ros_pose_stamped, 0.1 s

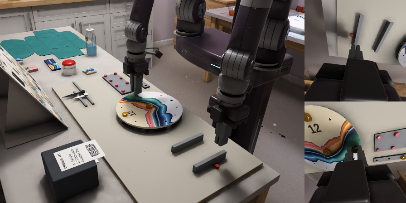R 387 -95 67, 1 0 -100, -1 -100 0, 16. L 365 317 94, 1 0 -100, 0 -100 0, 3. Base. Camera 863 685 562, -50 -70 -51, -83 56 3
right_pose: {position: {x: 0.3871, y: -0.0954, z: 0.0665}, orientation: {x: -1.000, y: 0.004, z: -0.004, w: 0.001}}
right_gripper: {position: 0.0165}
left_pose: {position: {x: 0.3649, y: 0.3172, z: 0.0942}, orientation: {x: -1.000, y: -0.001, z: -0.005, w: 0.002}}
left_gripper: {position: 0.0026}
base: {forward: 0.0000, left: 0.0000, turn_left: 0.000}

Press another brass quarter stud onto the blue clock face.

right_pose: {position: {x: 0.3868, y: -0.0956, z: 0.0658}, orientation: {x: -1.000, y: 0.004, z: -0.005, w: 0.001}}
right_gripper: {position: 0.0091}
left_pose: {position: {x: 0.3651, y: 0.3172, z: 0.0941}, orientation: {x: -1.000, y: -0.001, z: -0.005, w: 0.002}}
left_gripper: {position: 0.0063}
base: {forward: 0.0000, left: -0.0001, turn_left: 0.000}
